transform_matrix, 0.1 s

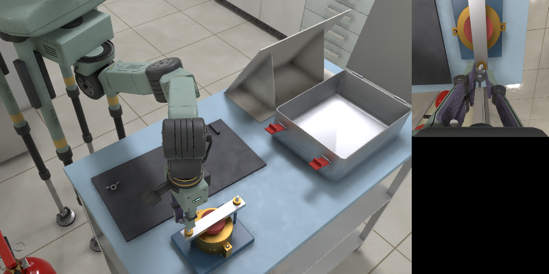R 773 -301 173, -1 0 -100, 89 -46 0, 15. Base. Camera 1025 -643 862, -36 59 -72, 85 53 1
matrix: 0.456 0.890 -0.007 0.773 0.890 -0.456 -0.003 -0.301 -0.006 -0.005 -1.000 0.173; gripper: 0.015
base: 0.000 0.000 0.000

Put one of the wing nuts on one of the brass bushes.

matrix: 0.454 0.891 -0.002 0.775 0.891 -0.454 -0.004 -0.302 -0.004 0.000 -1.000 0.170; gripper: 0.000
